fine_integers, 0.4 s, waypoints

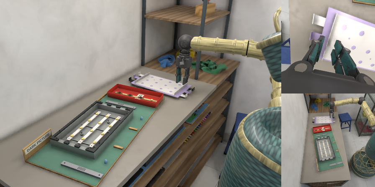R 691 -619 83, 0 1 -100, 100 4 0, 31. Camera 29 712 741, 52 -72 -46, -80 -59 1
69102,-61938,8322,-21730,-22631,-164,3078

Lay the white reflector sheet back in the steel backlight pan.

69026,-61899,7903,-21834,-22534,-135,3078
